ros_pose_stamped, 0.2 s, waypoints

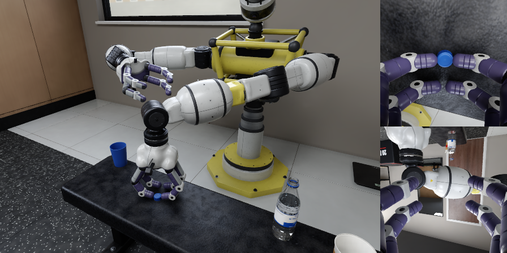R 748 -216 805, 31 91 -26, -95 32 0, 100, tips 29 -63 234, 29 63 235, -29 63 235, -29 -63 235. L 916 -94 437, 0 0 -100, 35 -94 0, 26, tips 29 28 210, 29 -24 210, -29 -17 208, -29 16 208. Camera 1478 376 1070, -78 -46 -43, -50 86 -1
right_pose: {position: {x: 0.7478, y: -0.2159, z: 0.8055}, orientation: {x: -0.462, y: 0.645, z: 0.354, w: 0.496}}
right_gripper: {position: 0.0998}
right_thumb: {thumb_x: 0.0295, thumb_y: -0.0627, thumb_z: 0.2344}
right_index: {index_x: 0.0295, index_y: 0.0627, index_z: 0.2346}
right_middle: {middle_x: -0.0295, middle_y: 0.0627, middle_z: 0.2346}
right_ring: {ring_x: -0.0295, ring_y: -0.0627, ring_z: 0.2346}
left_pose: {position: {x: 0.9159, y: -0.0935, z: 0.4366}, orientation: {x: 0.984, y: 0.179, z: 0.001, w: 0.001}}
left_gripper: {position: 0.0262}
left_thumb: {thumb_x: 0.0295, thumb_y: 0.0280, thumb_z: 0.2103}
left_index: {index_x: 0.0295, index_y: -0.0238, index_z: 0.2096}
left_middle: {middle_x: -0.0295, middle_y: -0.0165, middle_z: 0.2077}
left_ring: {ring_x: -0.0295, ring_y: 0.0162, ring_z: 0.2077}

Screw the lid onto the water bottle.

right_pose: {position: {x: 0.7479, y: -0.2159, z: 0.8054}, orientation: {x: -0.462, y: 0.645, z: 0.354, w: 0.496}}
right_gripper: {position: 0.0996}
right_thumb: {thumb_x: 0.0295, thumb_y: -0.0629, thumb_z: 0.2346}
right_index: {index_x: 0.0295, index_y: 0.0624, index_z: 0.2347}
right_middle: {middle_x: -0.0295, middle_y: 0.0624, middle_z: 0.2347}
right_ring: {ring_x: -0.0295, ring_y: -0.0624, ring_z: 0.2347}
left_pose: {position: {x: 0.9160, y: -0.0935, z: 0.4367}, orientation: {x: 0.984, y: 0.179, z: 0.001, w: 0.001}}
left_gripper: {position: 0.0112}
left_thumb: {thumb_x: 0.0295, thumb_y: 0.0196, thumb_z: 0.2072}
left_index: {index_x: 0.0295, index_y: -0.0124, index_z: 0.2056}
left_middle: {middle_x: -0.0295, middle_y: -0.0121, middle_z: 0.2052}
left_ring: {ring_x: -0.0295, ring_y: 0.0107, ring_z: 0.2053}
